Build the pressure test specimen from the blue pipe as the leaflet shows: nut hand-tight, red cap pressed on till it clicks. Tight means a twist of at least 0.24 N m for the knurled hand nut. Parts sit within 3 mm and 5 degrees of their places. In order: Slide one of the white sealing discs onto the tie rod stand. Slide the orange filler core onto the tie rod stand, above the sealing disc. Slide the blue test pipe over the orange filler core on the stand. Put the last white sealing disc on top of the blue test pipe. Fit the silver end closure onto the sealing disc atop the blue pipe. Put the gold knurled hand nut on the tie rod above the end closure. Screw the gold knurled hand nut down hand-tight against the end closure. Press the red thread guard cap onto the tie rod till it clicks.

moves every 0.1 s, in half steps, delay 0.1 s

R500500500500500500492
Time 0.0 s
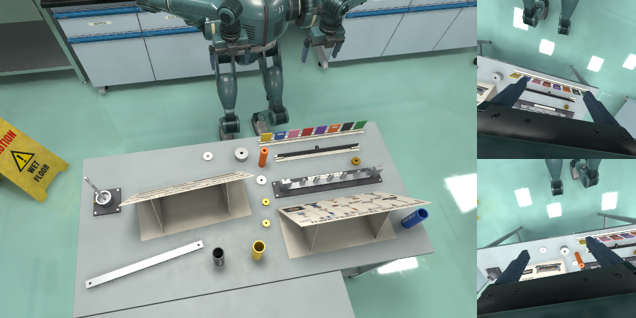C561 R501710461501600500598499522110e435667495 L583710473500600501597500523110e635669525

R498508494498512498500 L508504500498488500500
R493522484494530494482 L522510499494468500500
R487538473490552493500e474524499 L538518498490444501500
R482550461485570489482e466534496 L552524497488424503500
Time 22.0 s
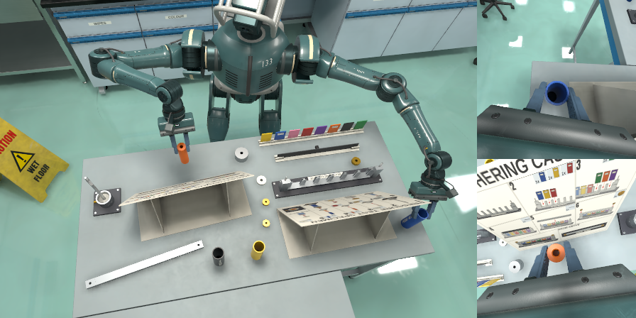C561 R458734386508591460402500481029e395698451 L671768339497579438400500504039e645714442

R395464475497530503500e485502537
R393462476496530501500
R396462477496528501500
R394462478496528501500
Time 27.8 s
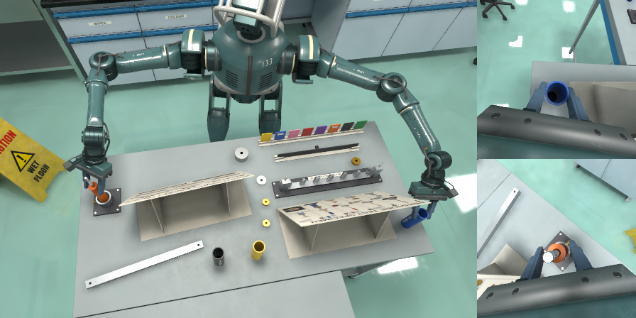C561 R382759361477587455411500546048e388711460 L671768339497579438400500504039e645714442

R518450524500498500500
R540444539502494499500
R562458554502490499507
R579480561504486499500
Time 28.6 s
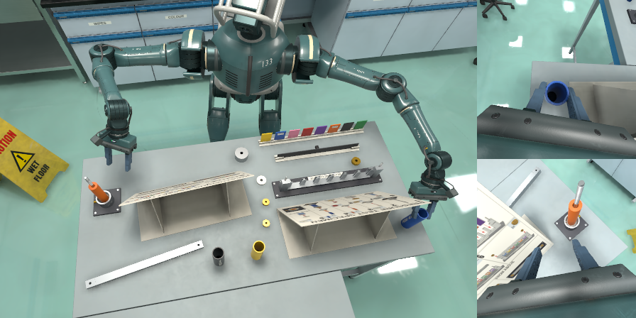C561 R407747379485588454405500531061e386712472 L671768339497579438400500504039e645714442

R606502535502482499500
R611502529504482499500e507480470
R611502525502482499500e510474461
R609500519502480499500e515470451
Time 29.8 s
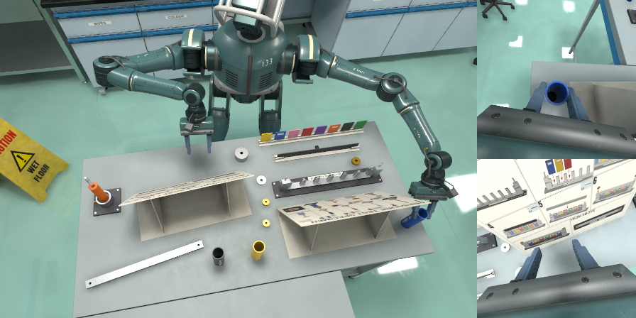C561 R477748393504588454400500492061e400697441 L671768339497579438400500504039e645714442

R610500515500482500500e579474428
R610500515500480500500e586476434
R611506512500480500500e589486437
R610516508499478498500e591494445
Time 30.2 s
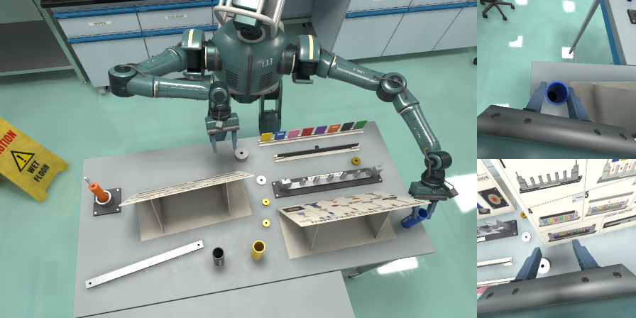C561 R500748396510588454402500478061e417692426 L671768339497579438400500504039e645714442

R605530499499478498500e587506451
R597544489499478498500e582520456
R588562480497476499500
R570576471497476497500
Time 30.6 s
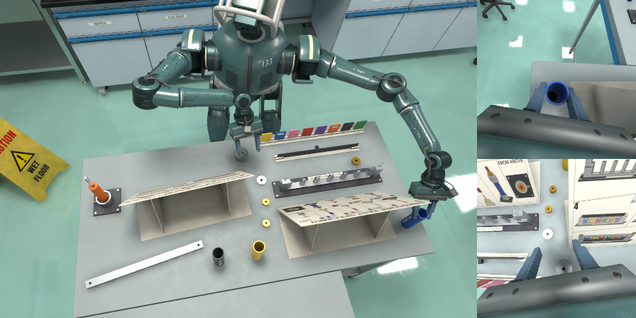C561 R522755396518588456407500463061e436693415 L671768339497579438400500504039e645714442

R555584463497478497500
R539584458497482499500
R526576462496484499500e519544487
R513556470497488499500
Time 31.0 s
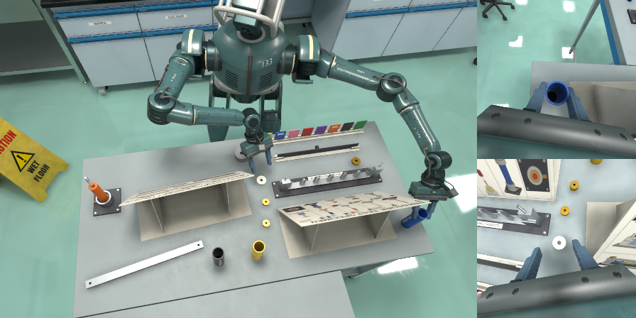C561 R533772388525587458414500450061e446704409 L671768339497579438400500504039e645714442

R506534481
R501516491500498500500
hold
hold
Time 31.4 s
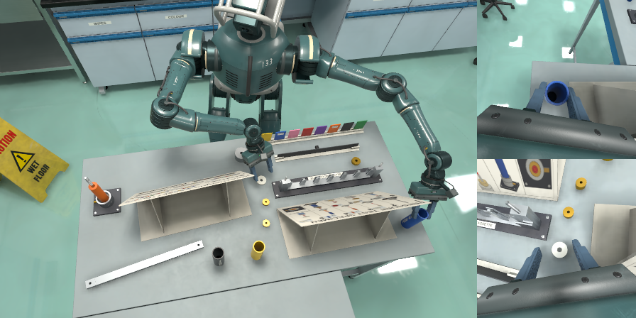C561 R534779385527587458416500446061e448709408 L671768339497579438400500504039e645714442

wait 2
R500516500 L502476506
R500532500 L504448513e507476516
R500544500 L504424532
R499544498 L502412552
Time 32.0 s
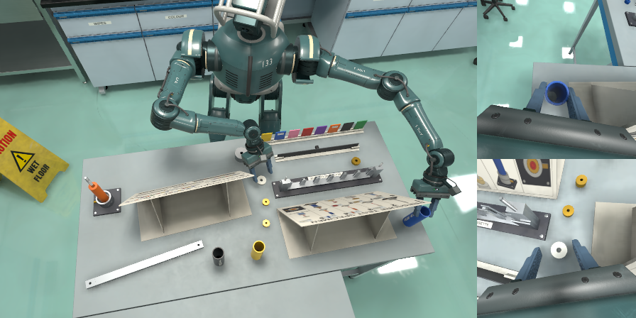C561 R534782385527587458416500446061e448711408 L672763340497579438400500504039e646712444

R500540500 L500410570
R500528500497500499460 L496410577
R500516500497500499460 L491416581
R500506500500500500460 L486422585
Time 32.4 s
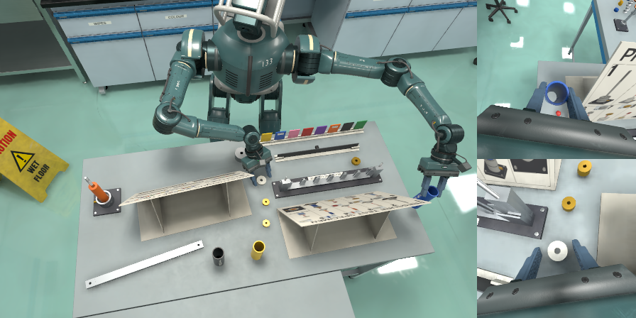C561 R534790385527587458416500446056e449716407 L672745354498579438400500504039e651710459

R500500500500500500460 L479430589
R500498500500500500461 L469434592
L453442587502502499500
L438446579502504499500
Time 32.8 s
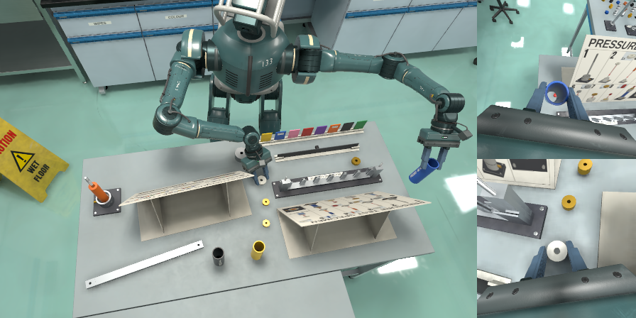C561 R534791385527586457416500446038e449717407 L667729372498578438400500504039e654717473

R500500500 L417450556502508499500
L401454532500510500500
L389460509500514500500
L384464492501516502500
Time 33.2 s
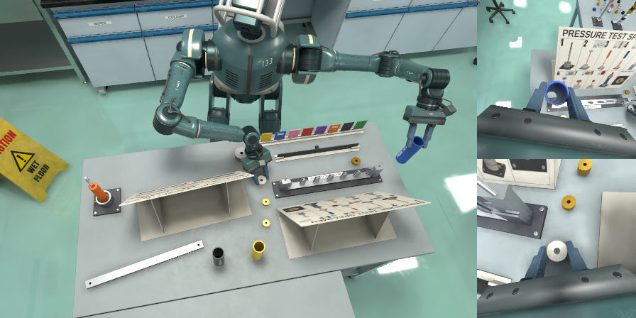C561 R534790385527586457416500446038e449717407 L651719384496579438400501508039e654721478

L382468482503516501500
L383470477500516500500
L385472477500516500500
L387472476501516502500e488444456
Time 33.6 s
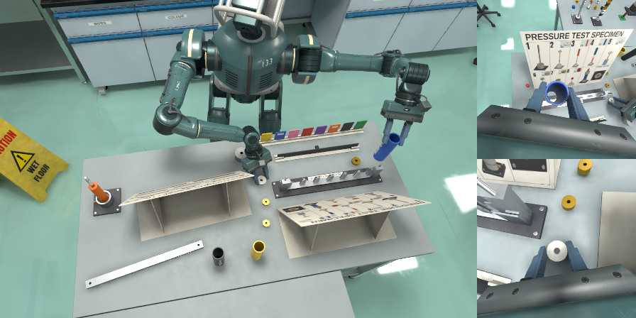C561 R534791385527586458416500446038e449717407 L627712381489579440402501518039e654714470

L386472474501516502500e484440452
L387468476498514501500e480440452
L387474476500514500500e474442447
L389470475500516500500e467440445
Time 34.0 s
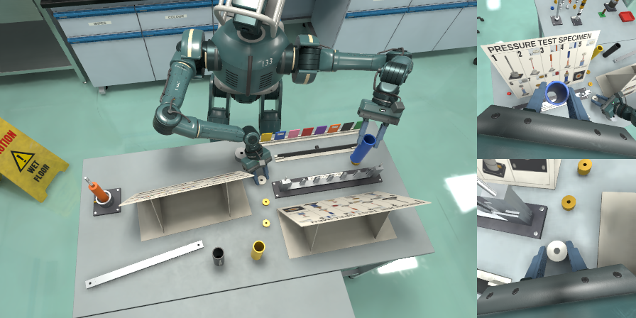C561 R534790385527586457416500446038e449717407 L604706376482579441404500529039e651702460

L389470475500516500500e461440445
L387470476500516500500e454440443
L389470477498514501500e450446445
L388470478499514503500e444448445
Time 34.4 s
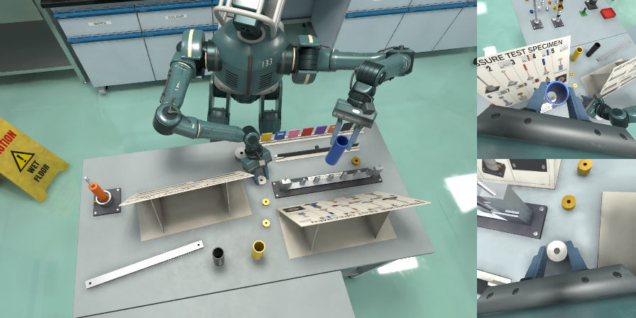C561 R534791385527586458416500446038e449717407 L580700371476579444408501539039e642689448

L388472478501514502500e438450445
L387470476500516500500e430452447
L389470475498516501500
L389470477498514501500
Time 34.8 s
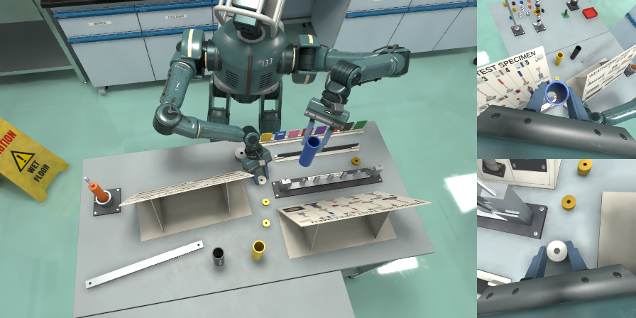C561 R534791385527586458416500446038e449717407 L556694366470579447413500549039e629678437

L394472478500514500500
L401474480500514500500
L419480482498512501500
L446486488
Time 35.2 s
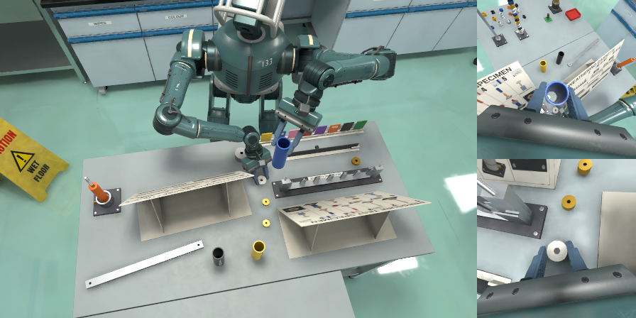C561 R534791385527586458416500446038e449717407 L534688361465579450418500557039e612672427

L475492494499504503500
L491496499501502502500
hold
hold
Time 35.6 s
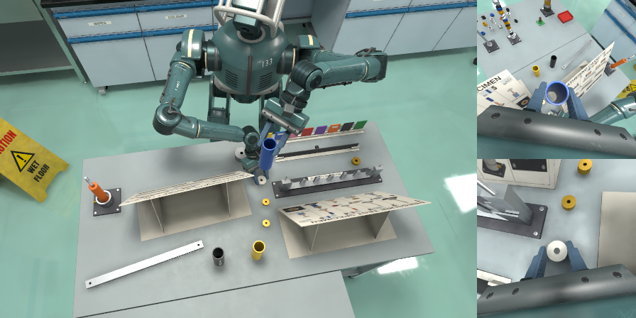C561 R534791385527586458416500446038e449717407 L526686359463579451420500560039e606670424

R498478501
R496452501e490462503
R490424503
R485408505
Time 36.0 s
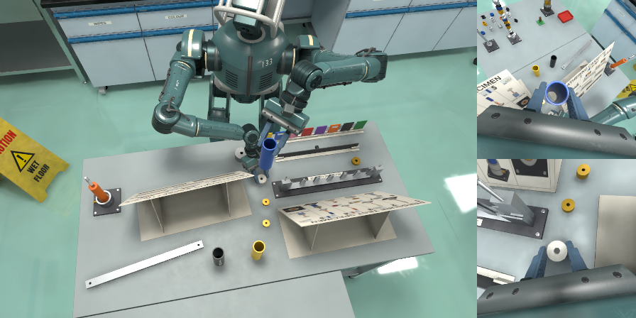C561 R534786385527586457416500446038e448713407 L526686359463579451420500560039e606670424

R477398507
R473398509
R469400508e462440525
R463404510e459442530
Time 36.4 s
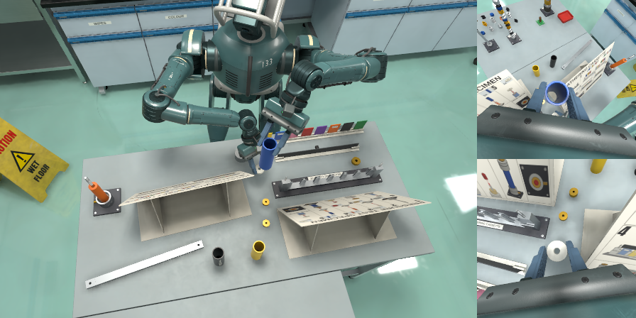C561 R530765386527586457416500446038e441701411 L527686359463579451420500560039e606671424

R446418515501502502500
R429438521
R415464524
R413488522
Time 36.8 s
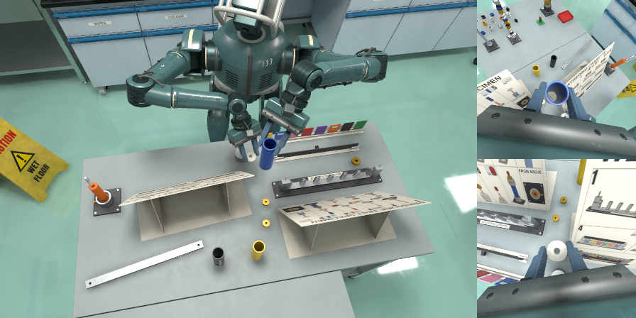C561 R519748389527586457415500447038e429692418 L527686359463579451420500560039e606670424

R428500519
R452502514
R475502508
hold
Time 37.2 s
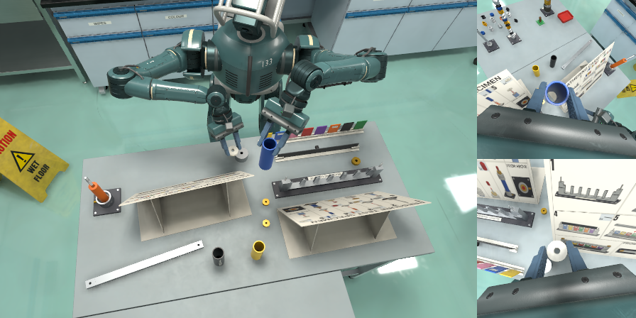C561 R504746393527586457415500447038e415694427 L526686359463579451420500560039e606670424

hold
hold
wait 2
B499499500
B499496500
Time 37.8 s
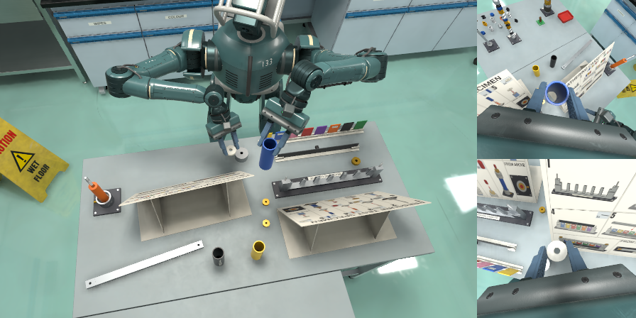C561 R503746394526587458415500447038e414694428 L527686359463579451420500560039e606670424

B499493500
B500489500
B500487500
B500484500
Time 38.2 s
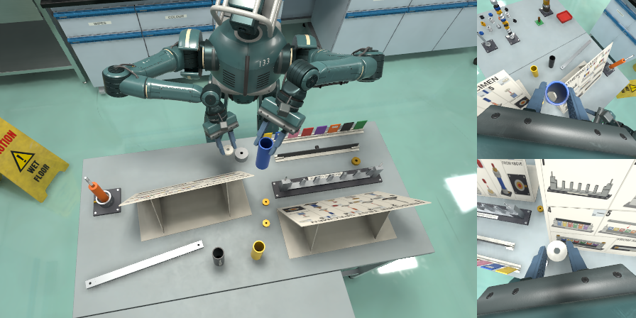C561 R500746394526587458415500447038e411694428 L523686360463579451420500560039e603670425

B499481500
B499479500
B499476500
B499474500
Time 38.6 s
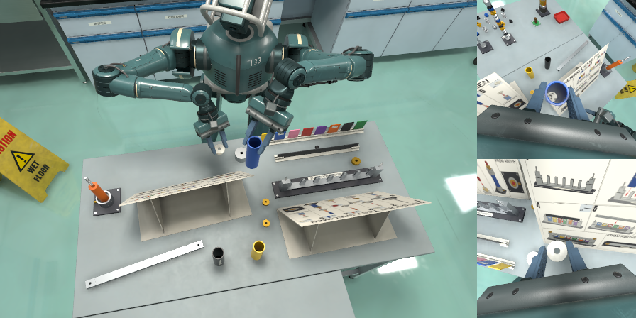C561 R491746395526587457415500447038e404694429 L515686361463579451420500560039e596670425

B498471500
B498469500
B498467500
B499465500
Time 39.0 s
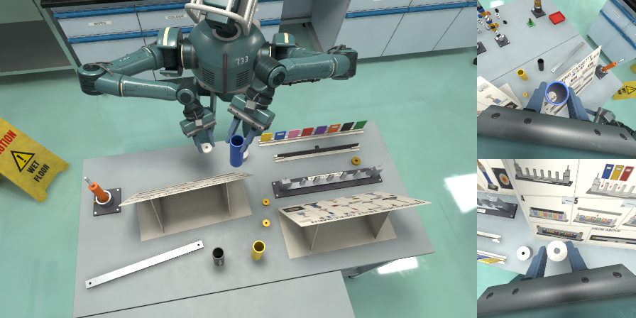C561 R479746396526587457415500447038e392694430 L503686362463579451420500560039e584670426

B499464500
B498463500
B498462500
B498461500
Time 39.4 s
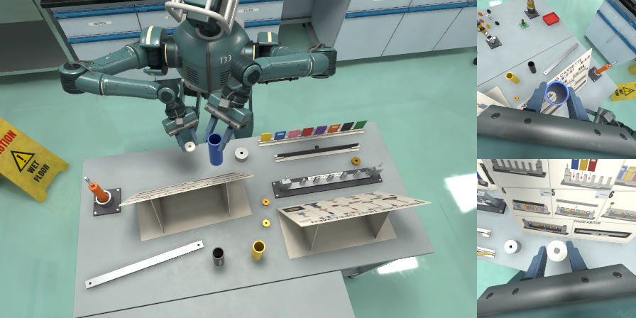C561 R464746397526587458415500447038e377694431 L488686363463579451420500560039e569670428

B498460500
B498459500
B498459500
B498459500
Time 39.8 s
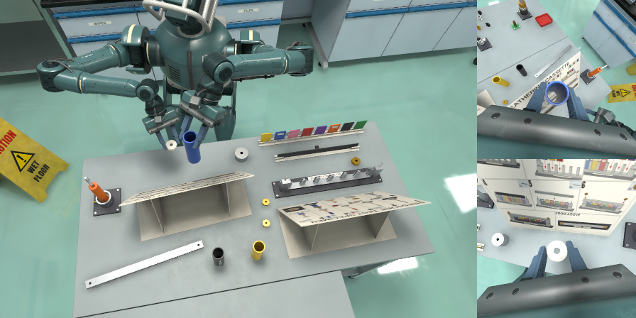C561 R447746399526587458415500447038e360694433 L471686365463579451420500560039e552670429

B498459500
B498459500
B498460500
B498461500
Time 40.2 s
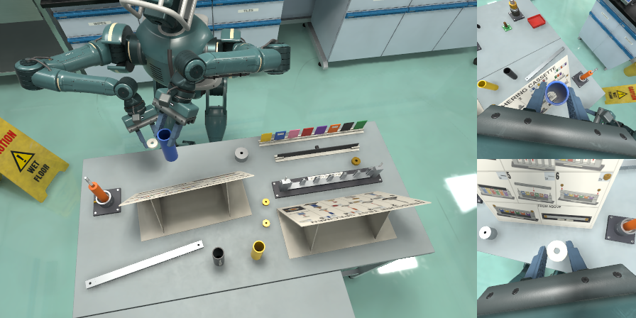C561 R430746401526587458415500447038e343694434 L453686366463579451420500560039e535670431

B499462500
B499463500
B498465500
B498466500
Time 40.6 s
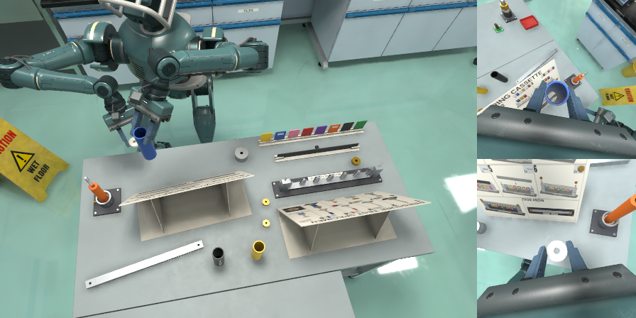C561 R414746402526587458415500447038e327694436 L437686368463579451420500560039e519670432

B498467500
B499470500
B499472500
B499475500
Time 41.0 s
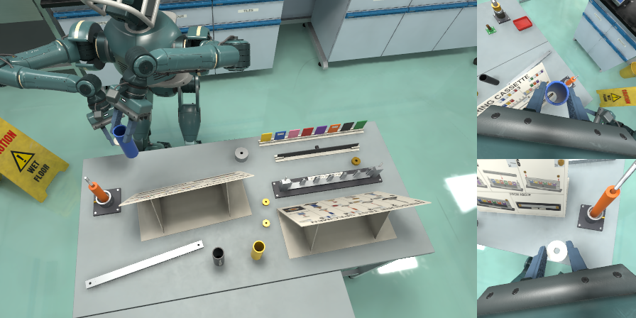C561 R401746403526587458415500447038e313694437 L424686369463579451420500560039e505670434

B499477500
B499480500
B499482500
B499485500
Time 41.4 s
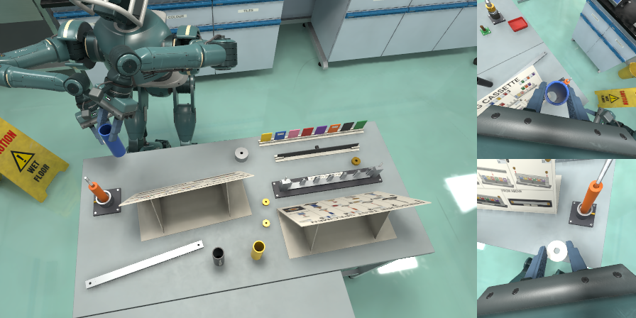C561 R391746404526587458415500447038e303694438 L415686370463579451420500560039e495670434

B499488500
B500492500
B500495500
B500497500
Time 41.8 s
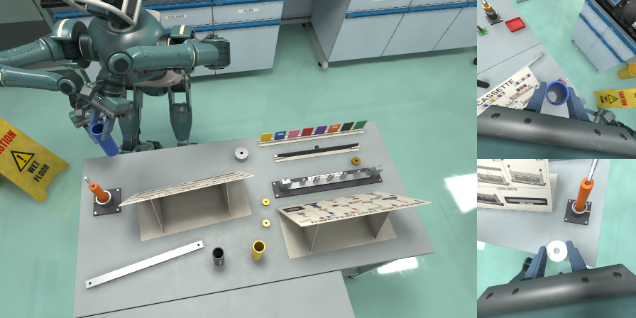C561 R387746405526587457415500447038e298694439 L410686370463579451420500560039e490670435

hold
hold
hold
R477500501500506500500 L489516504
R450500502500512500500 L473536507
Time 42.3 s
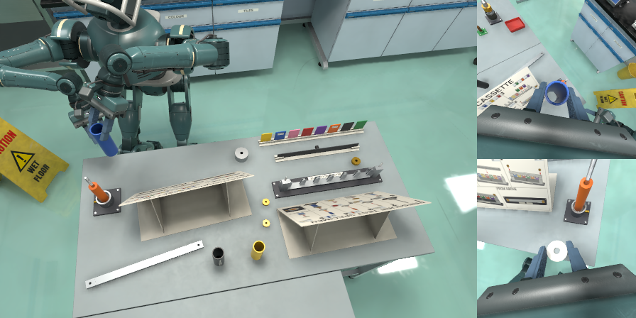C561 R386746405526587458415500447038e297694439 L410686370463579451420500560039e489670435

R425500501500516500500 L457558510
R416500500500518500500 L449568512
R427500501500516500500 L446574515
R448500502500512500500 L450568514500502500500
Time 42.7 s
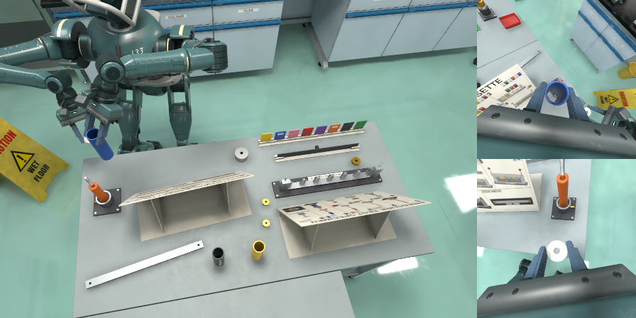C561 R373746405522587455410500456038e287698448 L402697372463579451420500560039e487672433

R473500500500508500500 L459554511
L473538507
L487520504
hold
